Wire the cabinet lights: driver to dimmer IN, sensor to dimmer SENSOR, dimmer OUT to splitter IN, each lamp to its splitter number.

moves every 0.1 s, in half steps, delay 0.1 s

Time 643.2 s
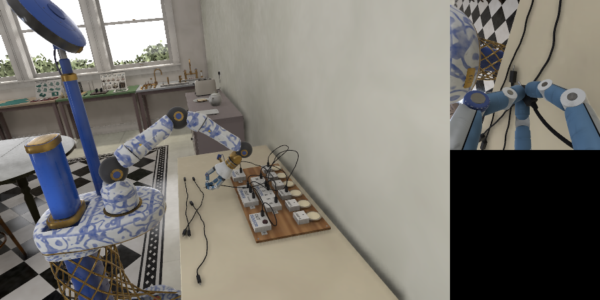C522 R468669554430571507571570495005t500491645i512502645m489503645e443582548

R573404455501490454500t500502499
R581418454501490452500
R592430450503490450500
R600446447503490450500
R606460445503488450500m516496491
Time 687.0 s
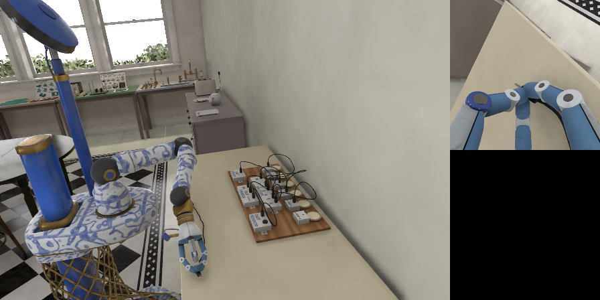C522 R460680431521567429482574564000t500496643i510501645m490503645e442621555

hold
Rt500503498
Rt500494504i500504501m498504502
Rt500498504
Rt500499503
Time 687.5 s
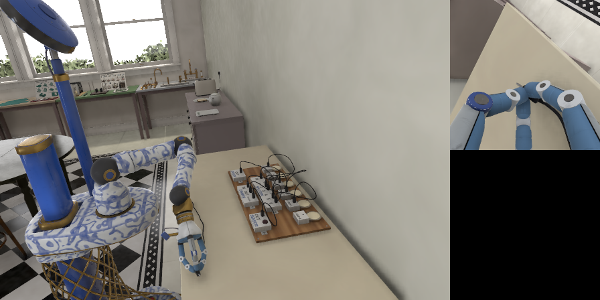C522 R460679431521567429482574564003t500495645i511503646m489504646e442620555

Rt500499500i497500499m502500499
Rt500500499i496499499m504498499
Rt500495500i500501499m500500499
Rt500489501i506504500m494504501
Rt500486501i509506501m491505501
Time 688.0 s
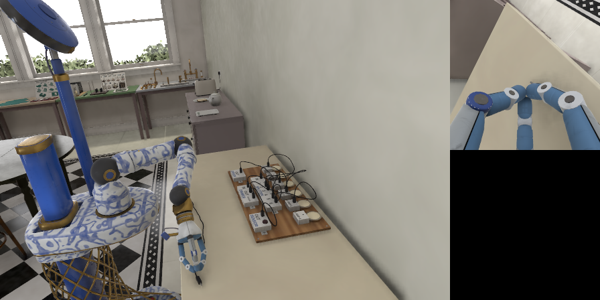C522 R460679431521567429482574564004t500491646i509505646m490506646e442620555

Ri508505501
Rt500495500
Rm498501500
hold
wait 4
R499496508
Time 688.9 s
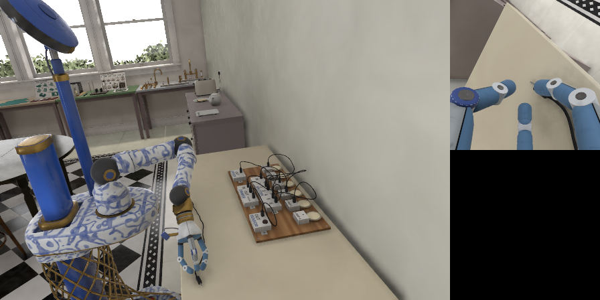C522 R460679431521567429482574564026t500479647i518511647m481510647e442620555

R498488530
R495486550
R496500554
R499512544e472494534
R500512524
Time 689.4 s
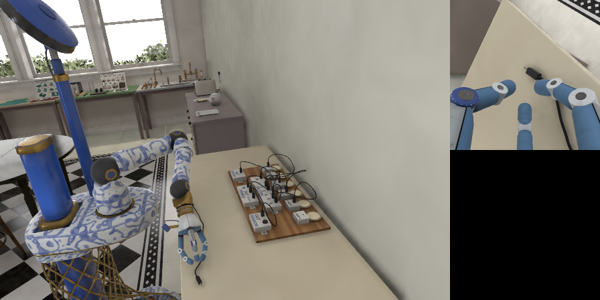C522 R460678441521567429482574564026t500479647i518511647m481510647e436615562

hold
hold
hold
R500508476500490500500
R499516452500480500500
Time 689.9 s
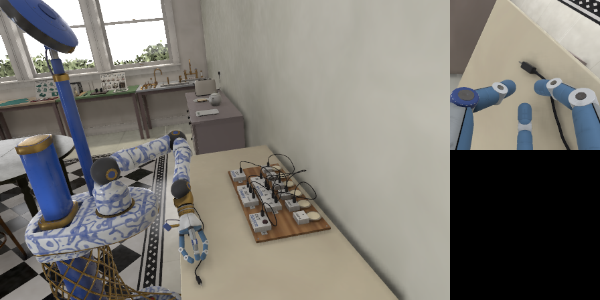C522 R460679442521567429481574564026t500479647i518511647m481510647e434615565

R502522444500476500500
R501524452500476500500e530580444
R500524466500482500500e519564459
R499522480t500503500i497498500m503499500e508542476
R501522492t500505500i495497500m505498500
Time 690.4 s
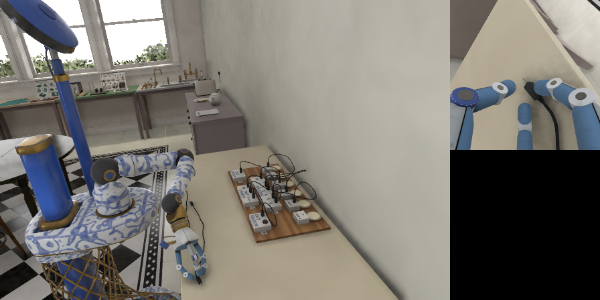C522 R460685431533567433470574560026t500479647i518511647m481510647e442635554

R500522498t500505500
R500520500t500505500i495497500m505497500
R500518502t500505500i495498500m504499500
Rt500505500i495500501m505501501
R502510498t500505500i499505501m500505501
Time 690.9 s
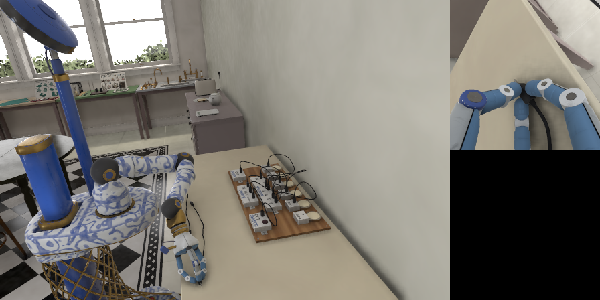C522 R460689430534567433470575560010t500487647i512501646m487502646e441639553

Rt500503498i495503498m505503499
Rt500507496i490500495m510500496
Rt500511493i485497492m515497493
hold
Rt500510495
R502504498m513498494
R502492498
R500478500
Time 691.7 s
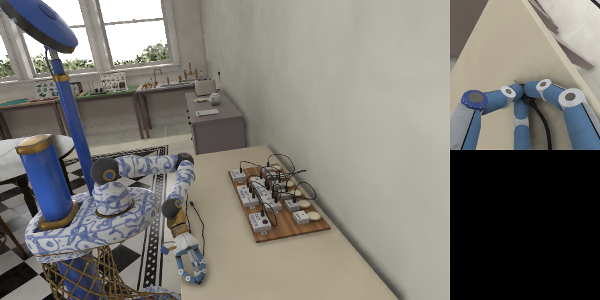C522 R460689430534566433470575559007t500489646i511501645m488501645e441639553

R500464500t500506497i485496493m514497493e504478500
R500460500t500504498m515496492
R500464500i484495492
R498470500i484495491
R498482500
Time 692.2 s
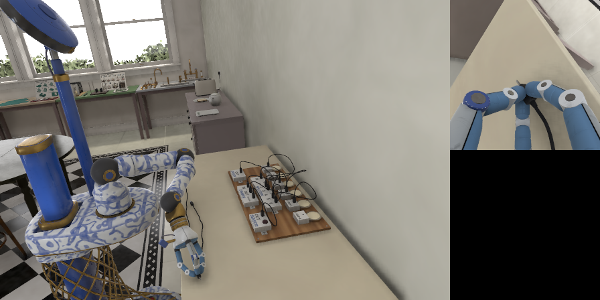C522 R460681430533567434470574560005t500492644i511503646m488503646e443633553

R500494500
Ri485496492
Rt500503498
R502498504
R510482527500498502500i484496492m516496492
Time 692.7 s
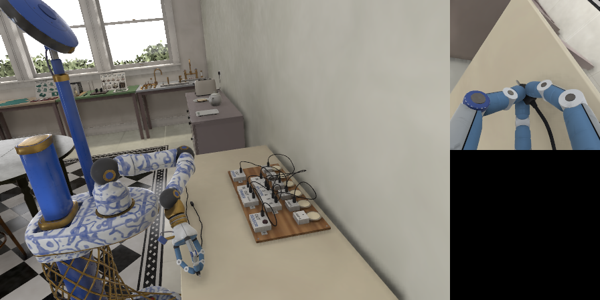C522 R460679430533567434470574560005t500492644i511503646m488503646e443631553

R519464553500494506500e471460550
R527446580503486516500t500503499
R532436596504474528500
R536432601507456543500i484496491m516497491e453416547
R535430603508440555500e458426533
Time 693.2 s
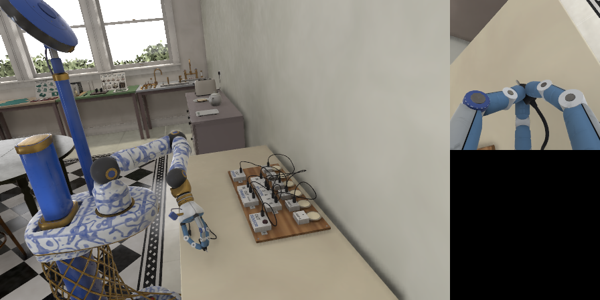C522 R467667449533574441450567555005t500492645i511503646m488503646e435616565

R535432605506430557500e463432520
R537436607506424555500m515497492e465434514
R541444611505420552500t500502499i484497491e467440510
R543454611503420546500m516497492e467446508
R545464613501418540500e467454508
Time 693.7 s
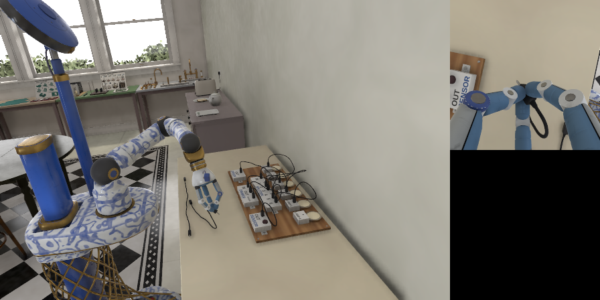C522 R477651478524590465404527505005t500492645i511503646m488503645e424599571

R548472617500416536500e469464508
R550478620496414530500e469472510
R550482622492414526500i483497491e471478510
R550482622491412521500m516497491e471484512
R548484619487414517500
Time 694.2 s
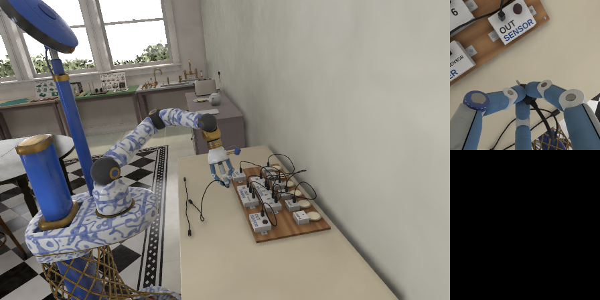C522 R490645509519595477425499434005t500492645i511503646m488503645e415590574

R550484622483414515500
R548484621479414511500
R548484621473414508500m517497491e481506515
R548484623470414506500e483514517
R548486623466416504500e487518515
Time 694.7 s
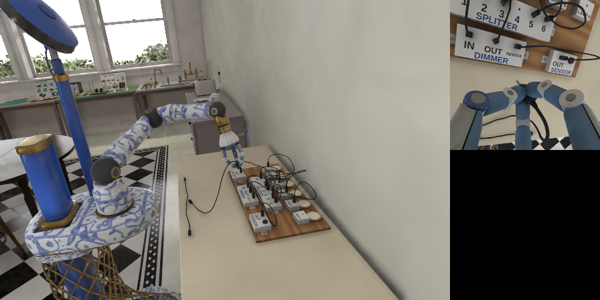C522 R504640541526593475495475403005t500492645i511503646m488503645e409589578

R548486619464418502500e491522513
R550488618462420502500i482497491
R559496610458422501500
R574516571462436500500
R584542532470448500500
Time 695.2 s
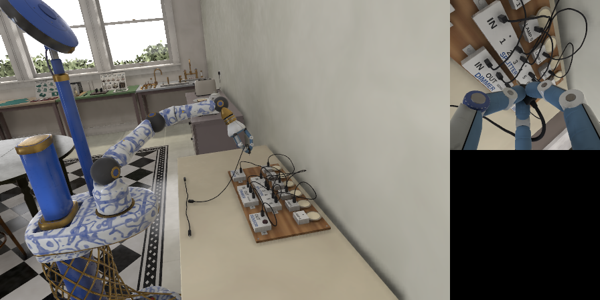C522 R519637572545584469558446439005t500492645i511503646m488503645e410595580

R566580500482466499500
R539608488490482497500t500506496i486495492m514495493e516560507
R517614489496492498500e501566514
R507604492t500506497
R502584494
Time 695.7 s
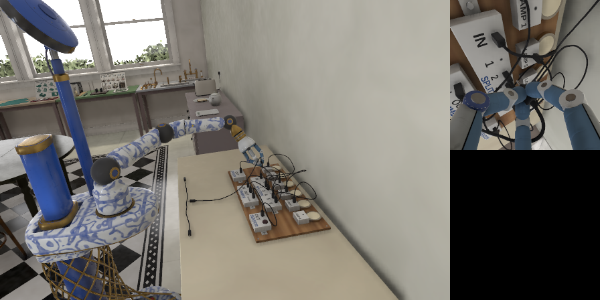C522 R531660572552579469569439460004t500493643i511503646m488503646e418609579

R500562498
R500534498
R500510498
R500500498
hold
hold
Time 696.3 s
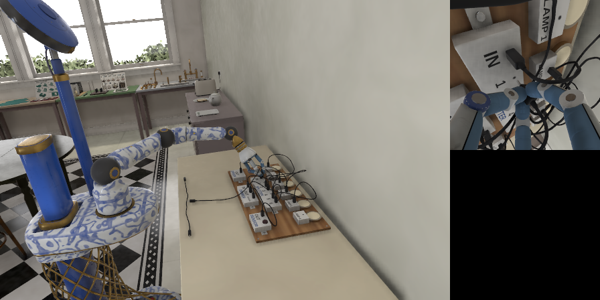C522 R531671572552579469568439460004t500494644i511503646m488503646e418616580

hold
R502510494500500502500
R505520488
R505520488500500502500
R503512492
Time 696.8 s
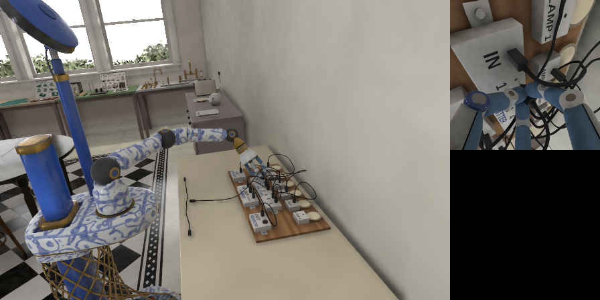C522 R532674570552580469569440460004t500494644i511503646m488503646e419617579

R500512496
R500514498
R500510500
hold
hold
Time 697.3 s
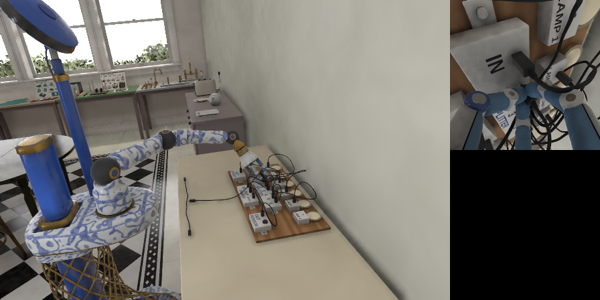C522 R532677570551580469569440460004t500494643i511503646m488504646e419618579

hold
hold
hold
hold
hold
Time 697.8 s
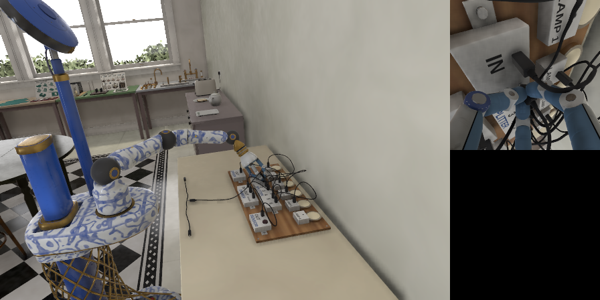C522 R532677570551580469569440460004t500494643i511503646m488504646e419618579

hold
hold
hold
hold
hold
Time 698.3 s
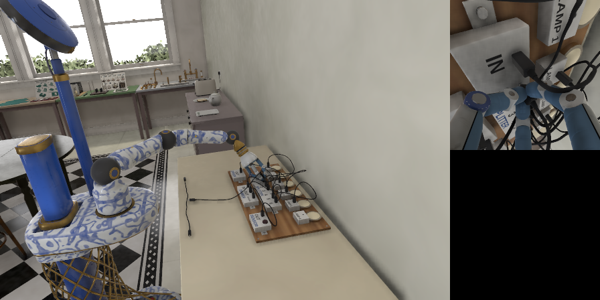C522 R532677570551580469569440460004t500494643i511503646m488504646e419618579

hold
hold
R500504500
R498508500t500507496i483493490m517494490
R498512500i482493490m518493490
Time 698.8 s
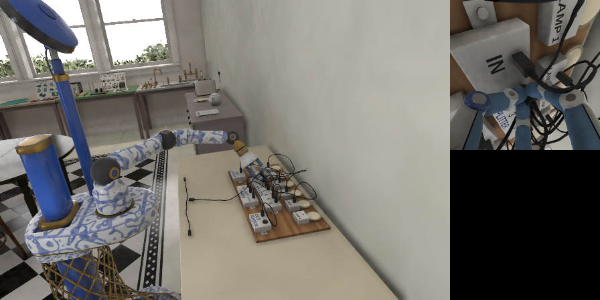C522 R532677570551580469569440460004t500494643i511503646m488504646e419618579

R500514500i482492489
R500516500
R500516500
R500512500
R500512500
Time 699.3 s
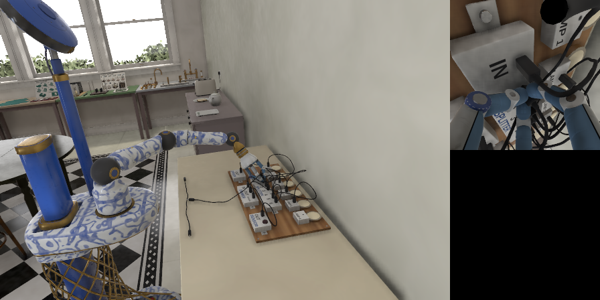C522 R532679570552580469569439460003t500496642i511504646m488504646e419619579

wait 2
R500506500t500503498i484493491m516493491
R500500500t500496501i492498496m508498496
R500500500t500488504i502503500m499503500
R500498500t500486504i505506501m496505501
R498494500t500489503i506506501m495506501
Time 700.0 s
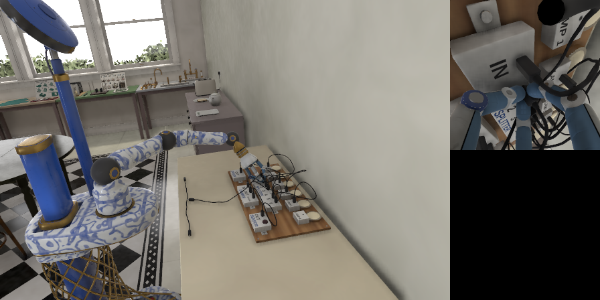C522 R532679570551580469569440460010t500489645i513505646m487506646e419619579

R498488502t500492502i505505501
R494478504t500494502i502502500m498502500
R490464507t500494501i502501500m498501500
R477444513t500498500e475476514
R465426520502500502500
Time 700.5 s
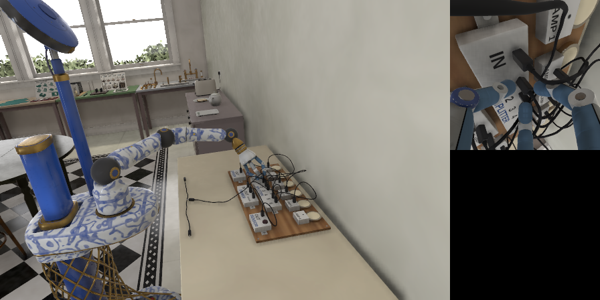C522 R530672571551580469569440460026t500478647i518511647m482511647e418616580

R452412525505500512500
R444406522510500525500
R437416510519496541500
R430434497525494554500
R415458478526492558500e519428455
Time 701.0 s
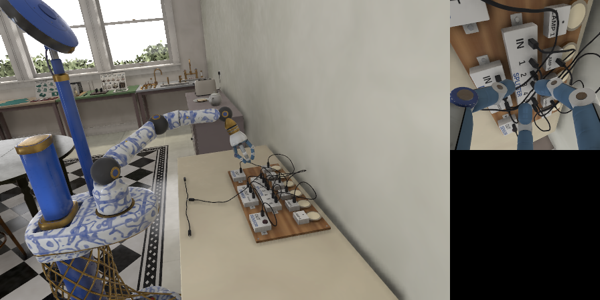C522 R515651576533592480581461457027t500478647i519511647m482511647e413598579

R400480461525490554500e500438470
R393506449521490547500
R396528441517490541500
R402538437515488541500
R402540437515488543500e507480482
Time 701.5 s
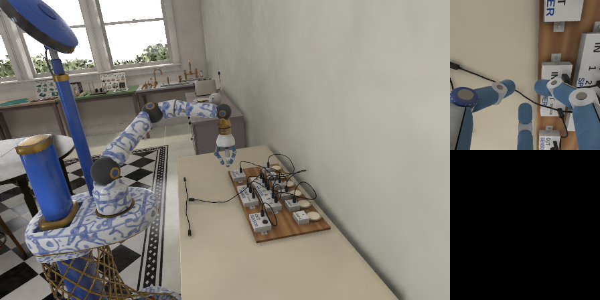C522 R488651566494600500592506462027t500478647i519511647m482511647e411581572

R408544440517490551500e532500476
R415548446518490557500e558518470
R429554453520490563500e579538461
R438560462520492565500e590544446
R448568473518496555500e582540441
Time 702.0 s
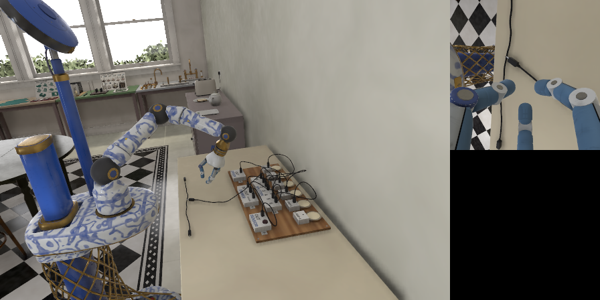C522 R464663553447584513580554477027t500478647i519511647m482511647e420582565

R453572481513498541500e561544460
R463566490507498522500e533542488
R476554496
R490530499
R498510500
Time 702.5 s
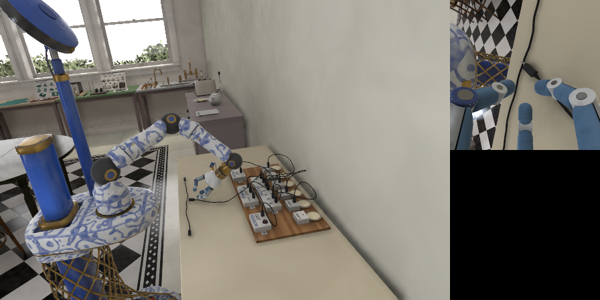C522 R453679550428567518564575483027t500478647i519511647m482511647e434592558

hold
hold
R479508511
R461516519
R456522523500502500500
R463524518
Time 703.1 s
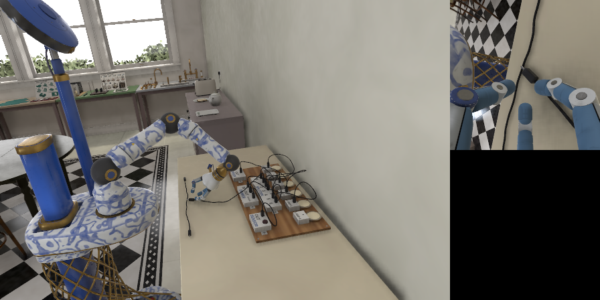C522 R449681552428567518565574483027t500478647i519511647m482511647e431592560

R475524510
R486522507t500503500i497498500m502498500
R494520504t500505500i495497500m504497500
R498516500t500505500m504497500e502514506
R500514498t500505500i495498500m505498500e502514506
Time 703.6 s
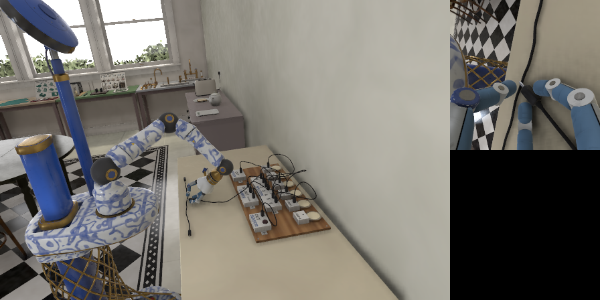C522 R443687555428567519564575483022t500481647i516508647m483509647e430593563

R500514500t500505500i495500500m505500500
R500512500t500505500i495501501m504501501
Rt500505500i500505501m500505501
R496508502t500503498i496504499m504504499
Rt500507495i490501496m509501496
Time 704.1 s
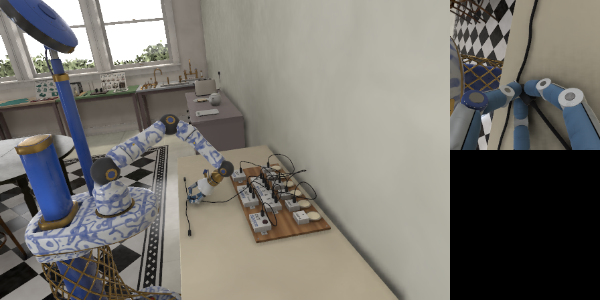C522 R444689555428567519564575483010t500487648i513501646m487501645e430594563

Rt500511494i486498494m514498494
hold
Ri487499494
R498504500
R498494500
R500482500
R500468500t500507496i486497493m514497493
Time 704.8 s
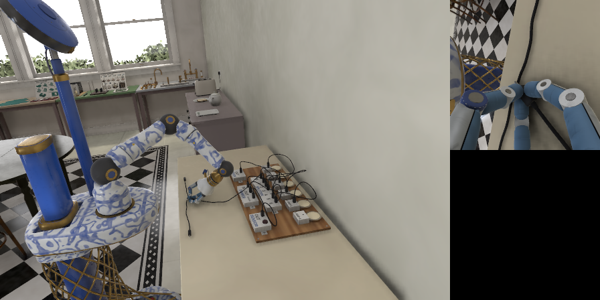C522 R443689555428566519564575483007t500489646i511501645m488502645e430594563

R500462500t500503498i486495492m515495492
R500464500i485495492
R500470500
R500482500m515496492
Ri485496492
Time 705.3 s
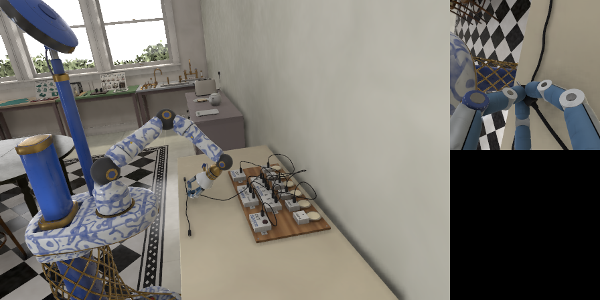C522 R443680555428567519565574483005t500492644i511503645m488503645e427588562

Rt500503499
hold
R502496500
R518472507500500498500m516496492e496492500
R537444516500498494500t500502499i484496492e490480495
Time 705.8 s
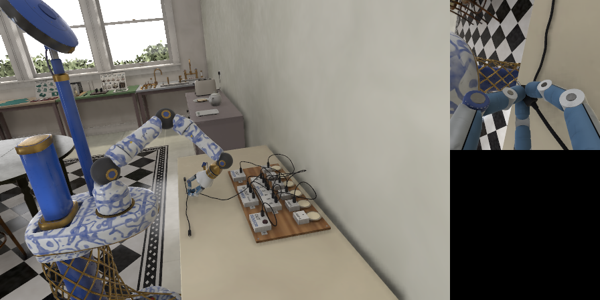C522 R444678555428567519565574483005t500492644i511503645m488503645e427587562

R552418525499496484500e476458492
R562402530498494472500i484497492m515497492e464444494
R574396535497492460500e454440495
R580402537495492452500m516497492e454448497
R589418542495492450500e464466500
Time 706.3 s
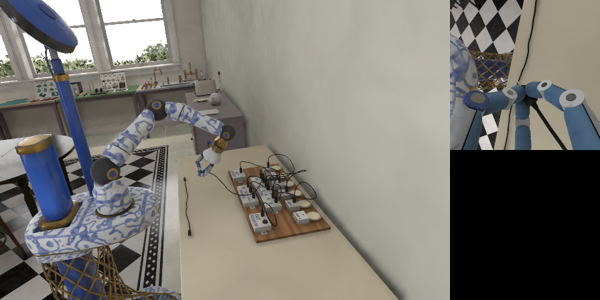C522 R461655562446583514582556485005t500492644i511503645m488503645e420576561

R599430545495490448500e478482503
R607450547495490448500e491500507
R611466549495490448500t500501500e501512512
R615478550495490448500e507522514
R617482550497490448500e511528515
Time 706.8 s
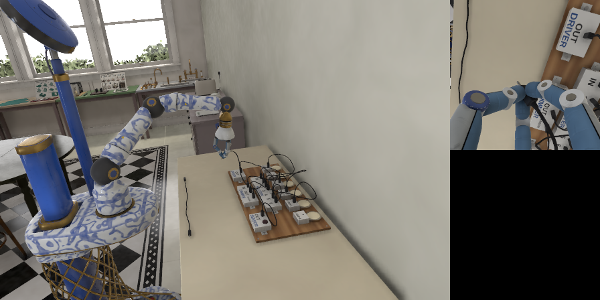C522 R490641574489599506599512491005t500492645i511503645m488503645e416573562

R619484550498490446500
R617488548496490446500m516498491
R619492546496488446500i484497491
R620500542495488448500
R620520534497490448500i484498491
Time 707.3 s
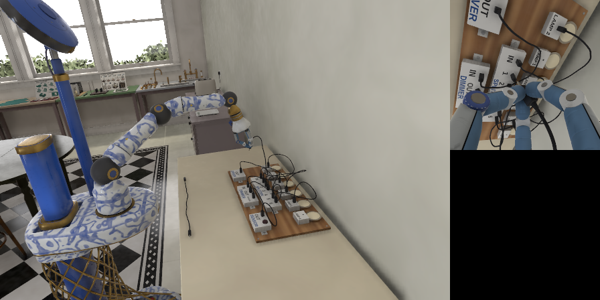C522 R523637587535594503594465501005t500492645i511503645m488503645e421582565

R615544524497492454500
R585580514498494466500e523570514
R550612505499496480500e509566521
R524620502501498490500e503560518
R510610499i483497491
